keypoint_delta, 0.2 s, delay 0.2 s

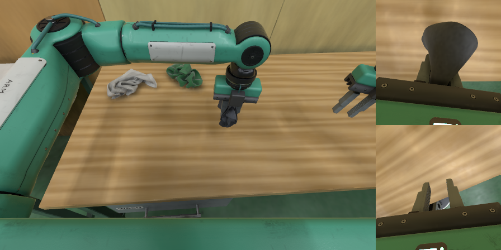R 446 346 321, -9 100 0, 95 8 -32, 30. L 123 375 333, -1 100 0, 99 1 -13, 24. Base. Head 0 52. Camera 1336, 0 79 61, 100 0 0

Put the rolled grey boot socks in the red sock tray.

R500499499500500499500500500 L500499499495501501504501500 B500483500 E500500
